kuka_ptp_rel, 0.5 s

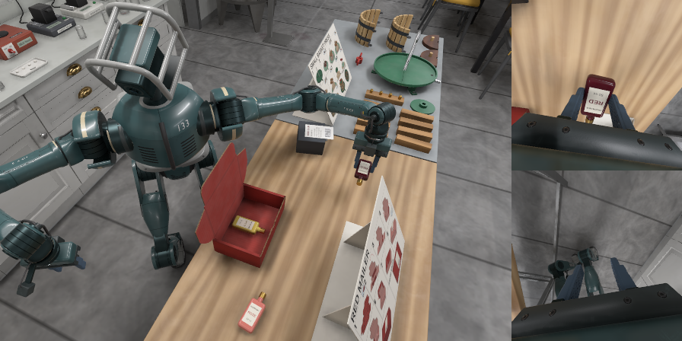R joints 101 65 -89 105 -74 106 54, 395 -317 903, -18 2 -98, -19 -98 1, 50. L joints 131 99 -108 82 -93 105 122, 319 629 901, 13 -7 -99, 67 74 3, 45. Torso joints 250. Base. Camera 889 43 1706, -62 21 -75, 31 95 0

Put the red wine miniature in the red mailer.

R: PTP_REL {A1 -0.06, A2 0.04, A3 -0.01, A4 0.06, A5 -0.05, A6 -0.07, A7 0.01}
L: PTP_REL {A1 -1.26, A2 0.14, A3 -1.56, A4 22.44, A5 7.09, A6 1.12, A7 -4.04}
L: GRIP(35.6)
